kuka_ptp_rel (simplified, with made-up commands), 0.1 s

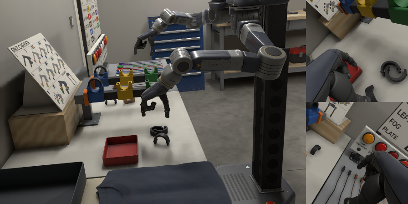R joints 67 80 -83 117 50 -66 54, 509 -220 220, 19 8 -98, 98 1 19, 49, tips 15 3 124, 15 90 126, 6 44 74, -10 40 66, -21 40 59. L joints 85 69 -81 82 88 -62 -28, 487 433 117, -1 -6 -100, -94 34 -1, 52, tips 15 -1 125, 15 -92 125, 6 -44 74, -10 -40 66, -21 -39 59. Torso joints 575. Base. Camera 510 1534 560, -2 -94 -34, -100 5 -8

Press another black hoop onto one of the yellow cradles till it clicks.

R: GRIP(49.1)
L: PTP_REL {A1 0.79, A2 -1.35, A3 -0.92, A4 -0.93, A5 -0.54, A6 0.90, A7 -3.01}
L: GRIP(51.4)
